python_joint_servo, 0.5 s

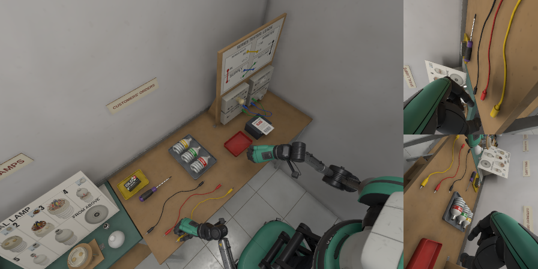R joints 27 25 -20 129 24 -86 -45, 503 -144 229, 60 -35 -72, 43 90 -8, 14, tips 15 26 124, 15 67 126, 7 43 74, -10 40 66, -21 39 60. L joints 13 32 -25 106 -25 -76 15, 517 340 58, 11 73 -68, -99 6 -11, 11, tips 15 -28 124, 15 -65 126, 6 -43 74, -10 -40 66, -21 -39 60. Torso joints 290. Base. Camera 342 309 1053, 41 -36 -84, -70 -71 -4
right.servo_j([0.464, 0.432, -0.342, 2.249, 0.425, -1.502, -0.777])
right.gripper.move(0.014)
right.move_thumb(0.015, 0.026, 0.124)
right.move_index(0.015, 0.067, 0.126)
right.move_middle(0.007, 0.043, 0.074)
right.move_ring(-0.010, 0.040, 0.066)
right.move_little(-0.021, 0.039, 0.060)
left.servo_j([0.229, 0.551, -0.433, 1.855, -0.429, -1.319, 0.265])
left.gripper.move(0.011)
left.move_thumb(0.015, -0.028, 0.124)
left.move_index(0.015, -0.065, 0.126)
left.move_middle(0.006, -0.043, 0.074)
left.move_ring(-0.010, -0.040, 0.066)
left.move_little(-0.021, -0.039, 0.060)
torso.move(0.290)
base.move(0.000, 0.000, 0.000)

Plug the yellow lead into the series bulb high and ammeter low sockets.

right.move_middle(0.007, 0.044, 0.074)
right.move_little(-0.021, 0.039, 0.059)
left.servo_j([0.197, 0.532, -0.459, 1.769, -0.487, -1.237, 0.338])
left.gripper.move(0.012)
left.move_ring(-0.010, -0.041, 0.066)
